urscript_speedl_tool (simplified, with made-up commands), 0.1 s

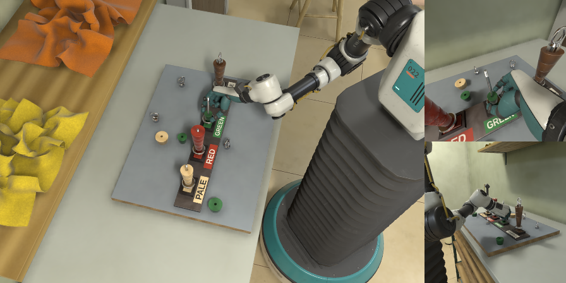R -11 1075 752, -54 74 -40, -59 1 80, 20, tips 15 23 124, 15 71 126, 6 44 74, -10 40 66, -22 39 59. Base. Camera 1162, 0 86 52, 100 0 0

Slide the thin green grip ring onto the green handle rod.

speedl(in_tool([-0.003, -0.002, -0.049, 0.04, 0.04, -0.08]), a=5)
rq_move(203)
set_thumb([0.000, 0.000, 0.000])
set_index([0.000, 0.000, 0.000])
set_middle([0.000, 0.000, 0.000])
set_ring([0.000, 0.000, 0.000])
set_little([0.000, 0.000, 0.000])
set_base([0.000, 0.000, 0.00])
